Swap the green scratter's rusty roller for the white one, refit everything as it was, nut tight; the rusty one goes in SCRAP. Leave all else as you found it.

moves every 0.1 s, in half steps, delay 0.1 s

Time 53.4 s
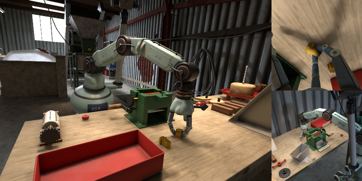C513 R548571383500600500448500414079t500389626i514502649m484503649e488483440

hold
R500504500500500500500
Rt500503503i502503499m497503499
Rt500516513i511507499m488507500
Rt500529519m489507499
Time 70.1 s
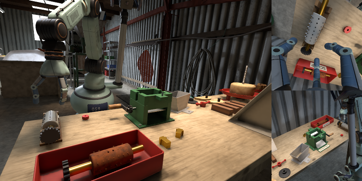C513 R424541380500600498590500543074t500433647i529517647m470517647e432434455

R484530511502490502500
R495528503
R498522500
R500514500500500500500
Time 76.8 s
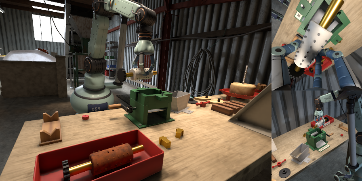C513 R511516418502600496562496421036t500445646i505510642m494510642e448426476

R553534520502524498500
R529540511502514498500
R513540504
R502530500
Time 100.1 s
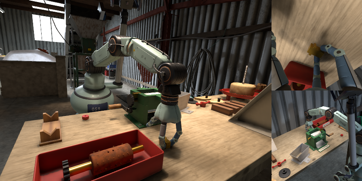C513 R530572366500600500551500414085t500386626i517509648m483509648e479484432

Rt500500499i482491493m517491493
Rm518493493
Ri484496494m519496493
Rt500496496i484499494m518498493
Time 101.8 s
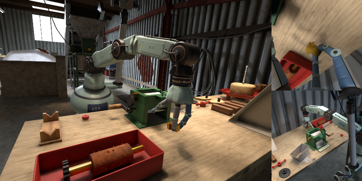C513 R540554368499600500566500425082t500385624i516503649m485503649e483488433

R528440560498452502500
R523446567498452502500
R523452573500452502500
R517454576501452504500
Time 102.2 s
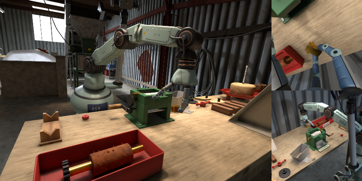C513 R546541381498600498588501453082t500385624i516503649m485503649e485475441

R513458577501452504500
R512462579503452504500
R508464582503452504500
R505466585501452504500
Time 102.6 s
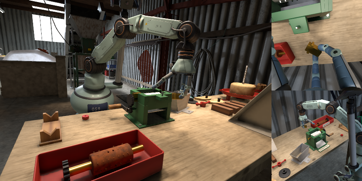C513 R548533398496600498599503488082t500385624i516503649m485503649e484460452

R501470587501454504500
R496476591503454504500
R491480589503456504500
R485486589503460504500
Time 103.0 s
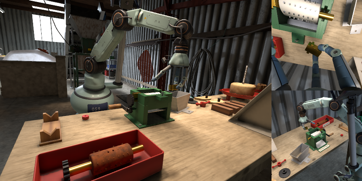C513 R548527418495600497597506524082t500385624i516503649m485503649e479448462

R480494584503466504500
R476502572502474502500
R474510556500482502500
R477516537500490502500
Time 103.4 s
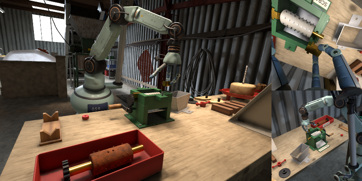C513 R543527435494600496589507546082t500385624i516503649m485503649e473439471

R484522524
R490520510
R496518503
R500510500
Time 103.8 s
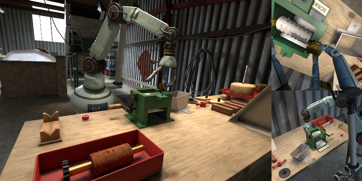C513 R540531439494600496587507548082t500384624i516503649m485503649e470436473

R500504500
hold
hold
hold
R500502500500496500500
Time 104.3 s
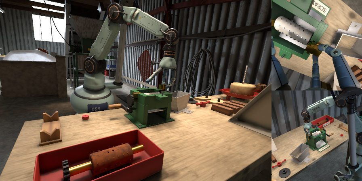C513 R540532439494600496587507548082t500384624i516503649m485503649e470436473

R502506500500492498500
R502508500
R500508500498498500500
R500510500
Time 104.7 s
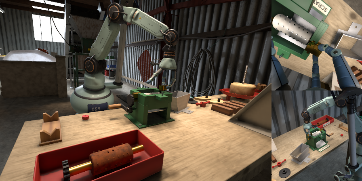C513 R540533439495600496586506551082t500384624i516503649m485503649e470437473

R500510500
R500510498
R500510498
R500510500
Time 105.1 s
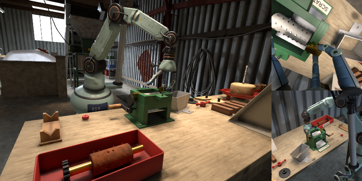C513 R540536439494600495585507552082t500384624i516503649m485503649e471437472

R498510500
R498510500
R500510500
R500512500
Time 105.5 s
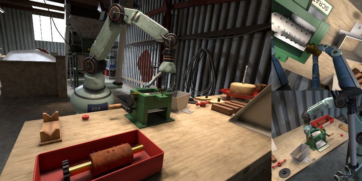C513 R540538439494600495585507552082t500384624i516504649m485503649e472438472

R500512500
R500508500
hold
hold
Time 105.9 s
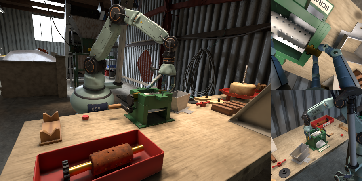C513 R540541439494600495585507552082t500384624i516504649m485503649e473438472

R500502500i511507500m489506500
Ri511506499m490506498
Ri510506498m490506498
Ri511508499m488509499
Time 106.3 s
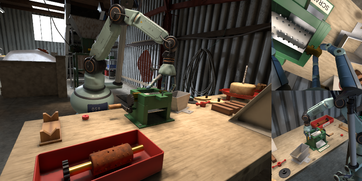C513 R540541439494600495585507552093t500384623i523508648m478508647e473438472

Ri505506499m493507500
Ri502505500m497505500
Rm501502500
hold
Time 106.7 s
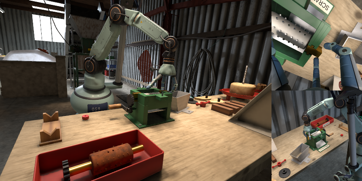C513 R540541439494600495585507552105t500384623i529515647m471515647e473438472

Rm501501500
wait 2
R500480500t500527518i531519499m469518499
R500462500t500536523i541525499m458524499
R500458500t500529519i537523499m462522499
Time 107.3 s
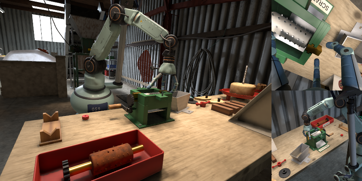C513 R540538439495600495585507552117t500397634i542524649m459524649e472438472

R500464502502502500500
R508474509502510498500t500503502
R518482517500520498500
R530492529500534498500
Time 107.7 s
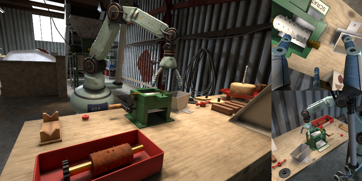C513 R541531440495600496588506547142t500418647i571541647m429541647e470436473

R542500538499546496500
R549506543499554496500
R552510547501558496500
R550512547501560496500
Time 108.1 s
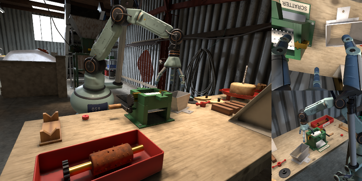C513 R551531449496600496599504513142t500418646i571541647m429541647e475438475

R550514547501560496500
R552516547501560496500
R552520547501558496500
R548522546501556496500
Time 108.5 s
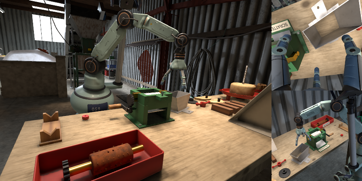C513 R562535459497600498595502468142t500418646i571541647m429541647e483443477

R545524542503554495500
R538522535503544495500
R530522527502534498500
R520524518500524500500
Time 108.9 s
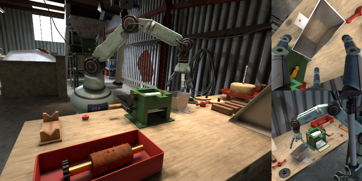C513 R571539468499600500577500436142t500418646i571541647m429541647e490448480

R512524510500514498500
R505522505502506498500
R500518502
R500512500500500500500
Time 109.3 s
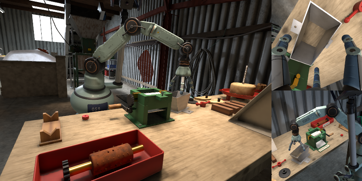C513 R574544470500600500570500429142t500418646i571541647m429541647e493451481

R500506500
hold
hold
hold
R500520500500498500500
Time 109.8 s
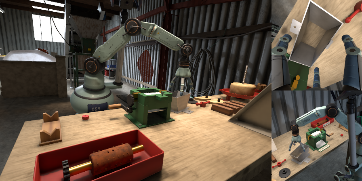C513 R574546470500600500570500429142t500418646i571541647m429541647e494452481

R498540502500496500500
R498540502500496500500
R498528500
R500516500
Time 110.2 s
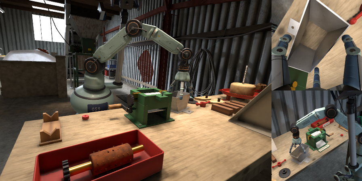C513 R573552470500600500572500430142t500418646i571541647m429541647e495454480

hold
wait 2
Rt500513500i490494499m510494499
Rm510494499
Rt500511500i492495499m509495499
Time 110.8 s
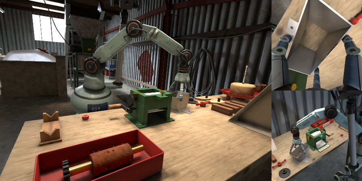C513 R573554470500600500572500430142t500421647i568540648m431539647e496454480

Rt500497500i492494499m510495499
Rt500494500i502500500m511493500
Rm511492500
Rm505496501
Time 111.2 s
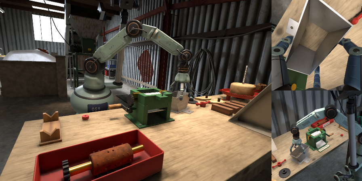C513 R574554470500600500572500430124t500423646i559534646m444534646e496454480

Rt500510502i489493501m506495501
Rt500518503i480488501m512492501
Rt500522503i475486500m518488500
Ri484488501m517486500
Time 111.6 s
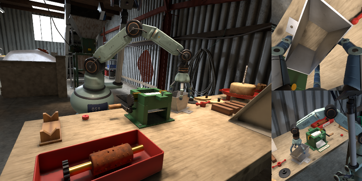C513 R573554470500600500572500430117t500424647i555533647m449532646e496454480

Rt500518503i491487501m513485500
Ri496487500m509484499
Ri496486500m508483499
hold
Ri497485500m506482499
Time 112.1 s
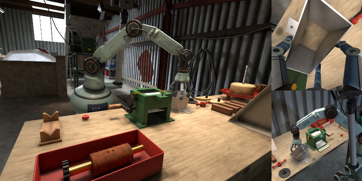C513 R573554470500600500572500430109t500424646i547532648m456532647e496454480

R500502500
R500504500i498486500m505481499
hold
Ri499486500m504481499
hold
Rt499521504i500486500m503482499
R500500500
R500486500t499521504i501485500
R500468500
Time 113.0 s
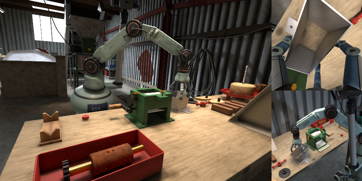C513 R573553470500600500572500430110t500422646i548531648m455530647e496454480

R500446498
R497424496
R490404492
R480392484500504500500t499522504
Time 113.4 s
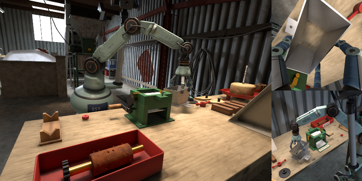C513 R573541469500600500572500430110t500422646i549530648m456530647e493451481

R466388470500506500500
R453392456500508502500
R440404445500510502500
R433418440500510502500
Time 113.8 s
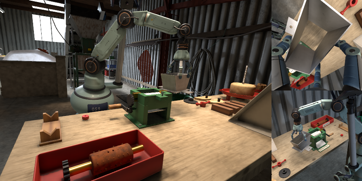C513 R565518462500600499568499427110t500422646i549530648m456530647e483442480

R425428431500510502500t499522504i500486499
R420440426500512502500t499522504m503482499
R415452423500514500500t499522504
R413464421500514500500t499523504
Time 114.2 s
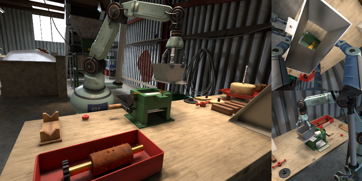C513 R548504447500600500562499421110t500422646i549530648m456530647e469434477

R415476421500514502500t499523504
R417486421500514502500t499523504
R428500433500510502500t498523504m504482499
R438512445498508502500t498523504i501487499
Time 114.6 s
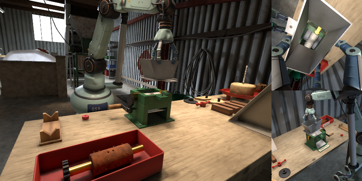C513 R530500430501600500553500415110t500422646i549530648m456530647e457429476

R460528465498506502500t498523504
R480534482t498523504
R493530493500502500500t498523504
R498518498t498523504
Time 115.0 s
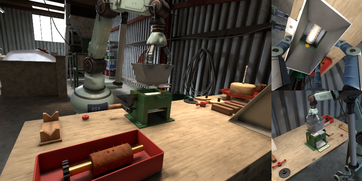C513 R523507423500600499550499414110t500422646i549530648m456530647e454429474

R500508500t498523504
Rt498523504
R500498500t498523504
Rt498523504
Rt498523504
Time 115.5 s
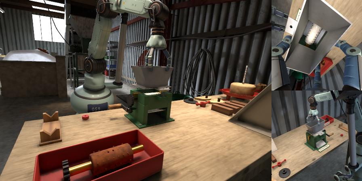C513 R522509423501600499550499413110t500422646i549530648m456530647e454429474

R500496502502500502500t498523504
Rt498523504
Rt498523504
Rt498523504
Rt498523504
Rt498523504
R498496500t498523504
Rt498523504
Rt498523504
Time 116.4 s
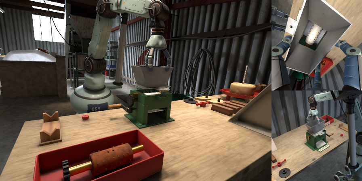C513 R522509423500600500550500413110t500422646i549530648m456530647e455429474

R500496500t498523504
Rt498523504
R500498500500500500500t498523504
R500498500498502500500t498523504
R500500500t498523504
R498504500t499523504
R498508500500500500500t499523504
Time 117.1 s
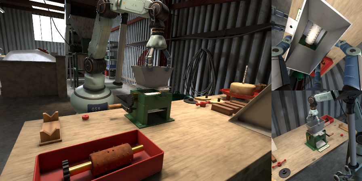C513 R522509423500600499549499413110t500422646i549530648m456530647e454429474

R500508500t499523504
R500508500t499523504
R500508500t499523504
R500508500t499523504
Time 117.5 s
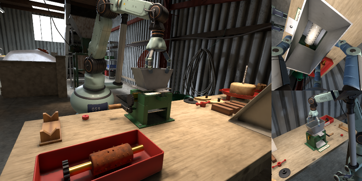C513 R522512423500600498549499413110t500422646i549530648m456530647e455429474

R500508500t499523504
R498508500t499523504
R498508502t499523504
R500508502t499523504
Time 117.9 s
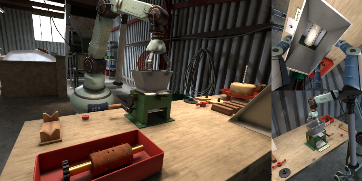C513 R522514423500600498549498413110t500422646i549530648m456530647e455429474

R500508500t499523504
R500506500t499523504
R500502500t499523504
Rt499523504
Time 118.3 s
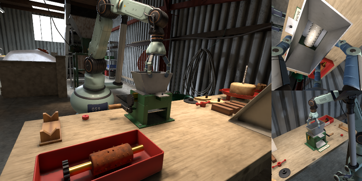C513 R522516423500600499549499413110t500422646i549530648m456530648e455430473

Rt499523504
Rt499523504
R500502500t499516503i499492500m503489499
R500502500498498500500t500505501i500497500m501496500
R500502500498496500500t500499500i501501500m499501500
R500502500500496500500t500497500i503502500m497502500
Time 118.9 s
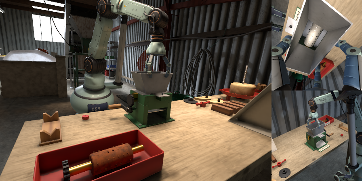C513 R522516423500600499550499413110t500422645i549531648m456531647e456430473

R498500500500496500500t500496500i507503500m493503500
R498492500t500495501i520508499m475510499
R500482500500502500500i522508498m479508499
R500474500t500502501i513505498
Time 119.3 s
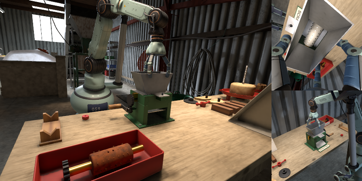C513 R522516423500600498552499414127t500416645i557535648m447535648e455430473

R500468500500502500500t500506501i502501499m496500499
R500468502500502500500t500506501i498499500
R500472502500502500500
R500486500500502500500
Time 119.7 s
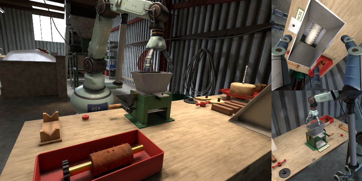C513 R522509423500600498550499413142t500420647i568540646m432539647e454429474

Rt500501500
hold
hold
R479494498t500506500i494496500m506497500
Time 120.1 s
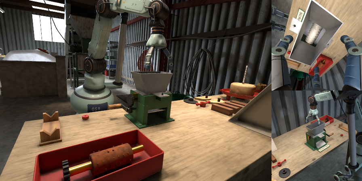C513 R522508423500600499549499413141t500422647i568539647m432539647e454429474

R454490495t500512500i490494500m510494500
R425488492i490494500m510494500
R402488489t500508500i490494500m509495500
R385490486t500505500i490494500m509495500
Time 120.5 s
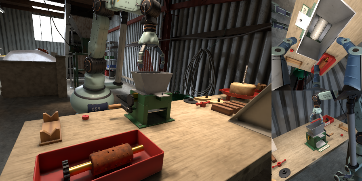C513 R510506421500600499549499413118t500433647i558533647m442533647e448426478

R379496487t500504500i490494500m510494500
R377506488t500505500i490494500m509494500
R377514488t500507500i490494500m510494500
R379526487t500508500i490494500m510494500
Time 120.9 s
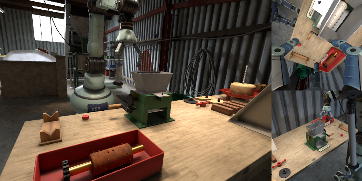C513 R484506419501600499549498413096t500439647i546526647m453527647e436422487

R383538487501500504500t500509500i491495500m510495500
R389552487t500509500i496498500m504498500
R395566486t500509500i497498500m504498500
R408580488500500502500t500510500
